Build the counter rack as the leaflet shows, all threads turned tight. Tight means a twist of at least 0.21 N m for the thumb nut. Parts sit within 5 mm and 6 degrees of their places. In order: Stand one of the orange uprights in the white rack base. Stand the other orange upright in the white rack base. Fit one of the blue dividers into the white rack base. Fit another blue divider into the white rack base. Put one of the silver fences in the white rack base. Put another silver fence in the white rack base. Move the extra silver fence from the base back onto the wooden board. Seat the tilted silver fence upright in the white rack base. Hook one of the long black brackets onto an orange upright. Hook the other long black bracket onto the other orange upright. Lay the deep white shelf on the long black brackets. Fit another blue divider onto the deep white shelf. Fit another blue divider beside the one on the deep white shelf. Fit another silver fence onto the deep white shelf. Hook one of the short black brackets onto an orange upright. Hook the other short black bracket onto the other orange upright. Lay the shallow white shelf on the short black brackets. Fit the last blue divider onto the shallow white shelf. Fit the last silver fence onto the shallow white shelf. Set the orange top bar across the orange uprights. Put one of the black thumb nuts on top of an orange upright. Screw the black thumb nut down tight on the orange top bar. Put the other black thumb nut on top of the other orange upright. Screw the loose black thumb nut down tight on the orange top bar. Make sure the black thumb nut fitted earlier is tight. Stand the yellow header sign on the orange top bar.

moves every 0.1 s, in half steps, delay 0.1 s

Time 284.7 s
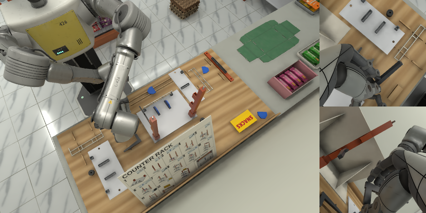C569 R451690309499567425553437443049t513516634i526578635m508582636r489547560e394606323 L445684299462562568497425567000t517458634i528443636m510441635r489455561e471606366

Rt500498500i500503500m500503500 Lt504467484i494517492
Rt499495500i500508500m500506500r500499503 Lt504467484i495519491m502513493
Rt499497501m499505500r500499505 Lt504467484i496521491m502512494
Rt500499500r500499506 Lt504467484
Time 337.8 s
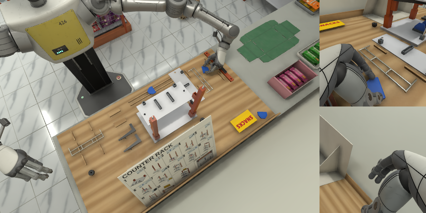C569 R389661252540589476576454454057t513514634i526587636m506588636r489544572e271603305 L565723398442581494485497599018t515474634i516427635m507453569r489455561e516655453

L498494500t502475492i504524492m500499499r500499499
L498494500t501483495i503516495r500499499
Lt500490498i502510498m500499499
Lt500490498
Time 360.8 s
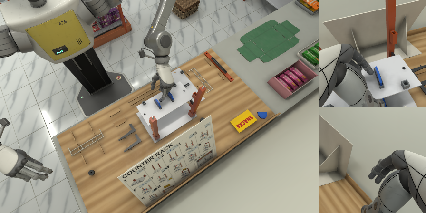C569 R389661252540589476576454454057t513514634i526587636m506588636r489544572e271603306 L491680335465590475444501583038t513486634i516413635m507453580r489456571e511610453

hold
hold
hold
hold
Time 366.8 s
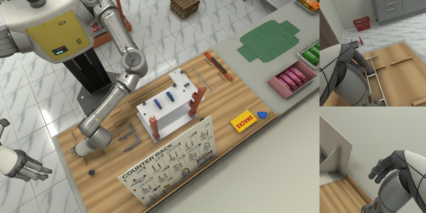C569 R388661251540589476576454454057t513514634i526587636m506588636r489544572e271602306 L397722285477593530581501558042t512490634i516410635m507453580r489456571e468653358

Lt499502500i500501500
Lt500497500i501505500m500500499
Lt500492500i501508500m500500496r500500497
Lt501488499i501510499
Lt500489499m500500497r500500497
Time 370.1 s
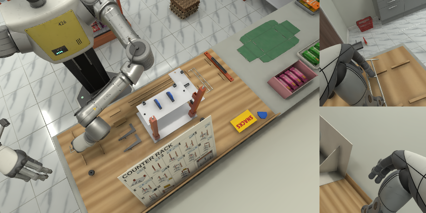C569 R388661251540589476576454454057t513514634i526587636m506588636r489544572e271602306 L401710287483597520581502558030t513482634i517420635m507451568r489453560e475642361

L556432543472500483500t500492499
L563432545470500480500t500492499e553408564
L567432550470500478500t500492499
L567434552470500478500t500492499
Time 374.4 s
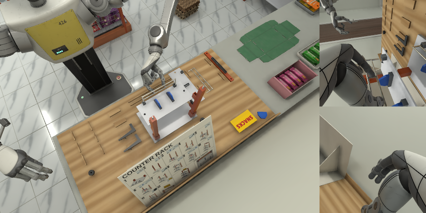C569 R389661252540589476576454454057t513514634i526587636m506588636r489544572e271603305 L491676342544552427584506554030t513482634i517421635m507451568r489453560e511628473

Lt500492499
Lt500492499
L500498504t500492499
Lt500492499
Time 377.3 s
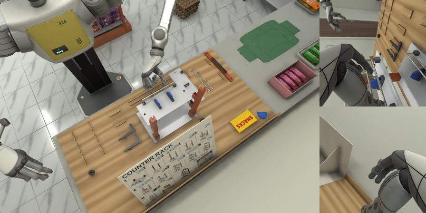C569 R389661252540589476576454454057t513514634i526587636m506588636r489544572e271603305 L491681341539566435583506555044t512490634i516408635m507453576r489456569e511619467

hold
Lm500500502
L498498502
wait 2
L492486513
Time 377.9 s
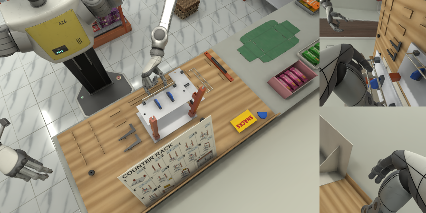C569 R389661252540589476576454454057t513514634i526587636m506588636r489544572e271603305 L491681341539566435583506555049t511494634i516405635m506453580r489457571e511619467

L485474526
L480466534
L480468532
L488480519
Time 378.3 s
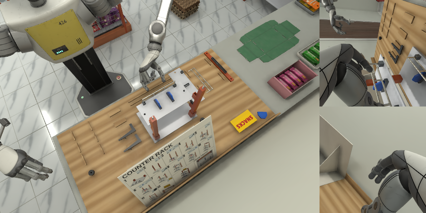C569 R389661252540589476576454454057t513514634i526587636m506588636r489544572e271603305 L488677346539566435583506555049t511494634i516405635m506453580r489457571e508615471

hold
hold
hold
hold
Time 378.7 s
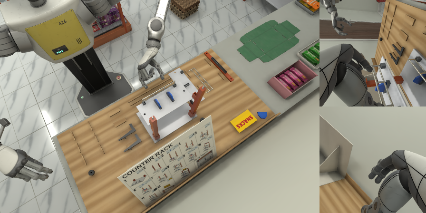C569 R389661252540589476576454454057t513514634i526587636m506588636r489544572e271603305 L487674348539566435583506555049t511494634i516405635m506453580r489457571e507613474

L498498504t500502501i501497501m500500504
Lt499507501i504493501m499495523
Lt498512500i506490501m499472546
Lt498513499i506490500m500446548
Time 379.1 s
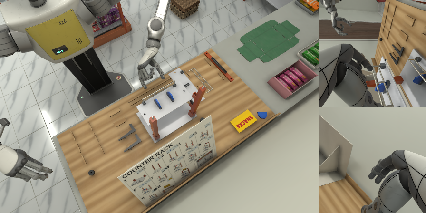C569 R389661252540589476576454454057t513514634i526587636m506588636r489544572e271603305 L487674348539566435583506555057t510499635i519399636m506452596r489457571e507613474

Lt499509498i506492499m501443529
Li504494499m501465508
Lm501482500
Lt500501500
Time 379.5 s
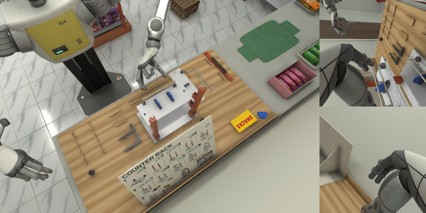C569 R389661252540589476576454454057t513514634i526587636m506588636r489544572e271603305 L487674348539566435583506555102t509509633i525389635m506393635r489457571e507613474

hold
Lm500499500
L498494502t501495501i500504501m500502500
L498476500502496502500t501492501i500508501m500506500
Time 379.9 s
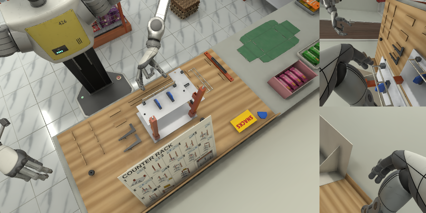C569 R389661252540589476576454454057t513514634i526587636m506588636r489544572e271603305 L487674348539566435583506555104t509510633i526387635m507387635r489457571e507613474

L496458496503492506500t502490500i500510500m500509500
L488454481503484510500t502490500i500510500m500510500
L480464462504476515500t502490500i500510500m500511500
L474480445504472519500t502490500i500510500m500511500
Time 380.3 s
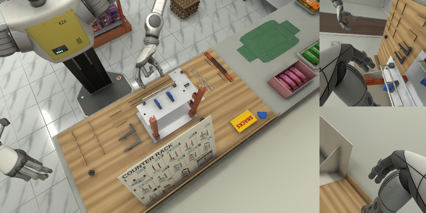C569 R389661252540589476576454454057t513514634i526587636m506588636r489544572e271603305 L486668346539569439579508560086t510499634i526399635m507396635r489457571e506608472

L471490434504470519500t502489500i500511500m500511500
L470498430504468521500t501496500i500504500m500511500
L468500430504468521500t501496500i500504500m500505500
L468506432504470521500t500501500i500501500m500499500
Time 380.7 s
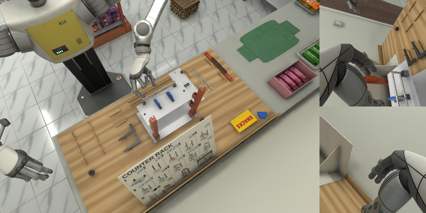C569 R389661252540589476576454454057t513514634i526587636m506588636r489544572e271603305 L480666331541578453560516579061t512488634i526411636m507412635r489457571e509605454

L468508432504470519500t500491500i500505500m500502500r500499499
L470510432504468519500t500499500i500501500m500502500r500499500e494494393
L471514432504468521500t500498500i500501500m500501500e486494394
L471518434504470521500i500501500m500501500r500500501
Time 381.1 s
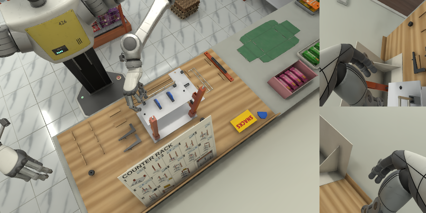C569 R389661252540589476576454454057t513514634i526587636m506588636r489544572e271603305 L473669317539585465538520591054t513484634i526414636m507413635r489456571e509604432

L471522436504470521500i500501500
L473530439504468521500
L477536441504468521500
L480544447504470519500
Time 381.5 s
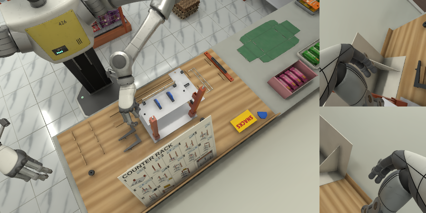C569 R389661252540589476576454454057t513514634i526587636m506588636r489544572e271603306 L467675304531592477513520597054t513484634i526414636m507414635r489456571e505605412

L481550452504470519500e477532423
L486558460504468521500e480540431
L489562469504468521500e484548442
L494566479504470521500e487550452
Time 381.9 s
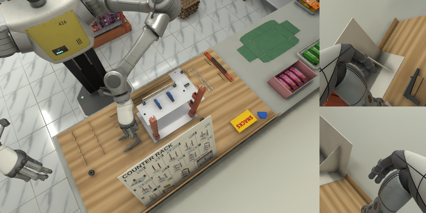C569 R388661251540589476576454454057t513514634i526587636m506588636r489544572e271603306 L463686294521597487487516598054t513484634i526414636m507414635r489456571e501611396

L498570486504470519500e490552461
L501570492504470519500e492552467
L502570498504470519500e495550475
L504562500502474516500
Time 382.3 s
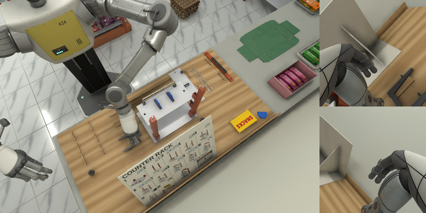C569 R388661251540589476576454454057t513514634i526587636m506588636r489544572e271603306 L462700291511599494467510594054t513484634i526414636m507414635r489456571e498621387

L504550500502480514500
L502540502501488508500
L500532502500494504500
L500518502
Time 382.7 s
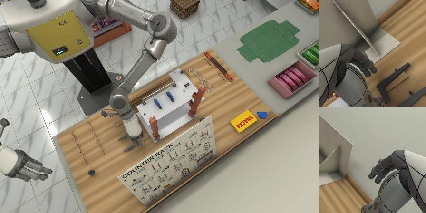C569 R389661252540589476576454454057t513514634i526587636m506588636r489544572e271603306 L462712291501600497452503588054t513484634i526414636m507414635r489456571e498630384

hold
hold
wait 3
L504496502
hold
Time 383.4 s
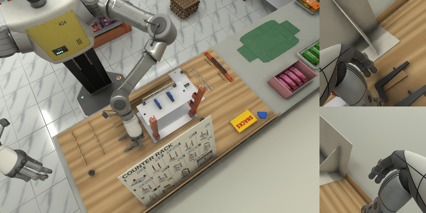C569 R388661251540589476576454454057t513514634i526587636m506588636r489544572e271603306 L462714291501600496451504587054t513484634i526414636m507414635r489456571e498632384

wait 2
Rt500499500i499501500m500499499
Rt499494501i498508501m499488495
Rt497485501i494516501m499471479
Rt497481500i493518500m500464460
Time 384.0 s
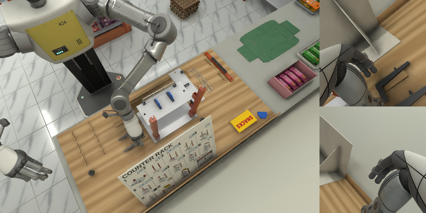C569 R388661251540589476576454454057t513514634i525588636m506587635r489544572e271603306 L463714291501600496451504587054t513484634i526414636m507414635r489456571e498632384

Rt497482498i493516498m501473456
hold
hold
Rm500500494
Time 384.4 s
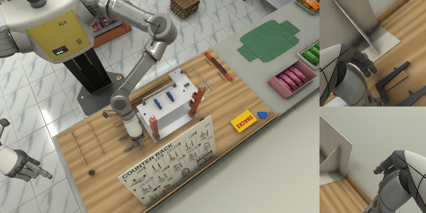C569 R388661252540589476576454454071t509491633i517610635m506547587r489544572e271603306 L463714291501600496451504587054t513484634i526414636m507414635r489456571e498632384

Rm500501495
L500506502
L500522502
L500534502500500498500e495522489
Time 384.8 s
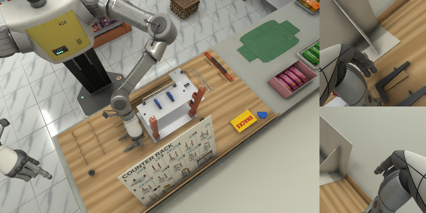C569 R388661252540589476576454454073t509490633i517610635m506547581r489544572e271603306 L463714291501600496451504587054t513484634i526414636m507414635r489456571e498633384

L500538504e491524487
L500530502
L500522504
L500510502
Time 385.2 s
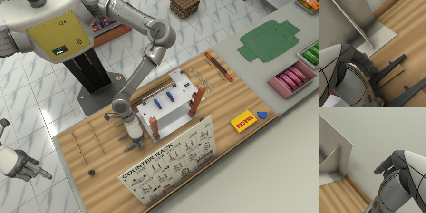C569 R388661251540589476576454454073t509490633i517610635m507547580r489544572e271603306 L462722291502600497451504587054t513484634i526414636m507414635r489456571e497637383

hold
L500500502
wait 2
Lt500497500i500504500m500503500
Lt501495500i500505500m500505500
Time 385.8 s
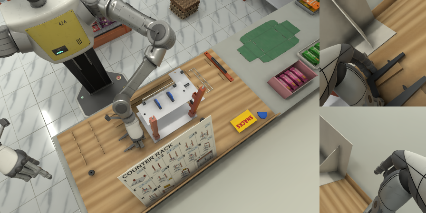C569 R388661252540589476576454454073t509490633i517610635m507547580r489544572e271603306 L462723291502600497452504587054t513484634i526414636m507414635r489456571e497638382

Li500505500m500505500
Li500502500m500505500
Lt500501500i500501500m500505500
Lt500497500i500503500m500501500
Lt501489499i499506499m500504499r500500498
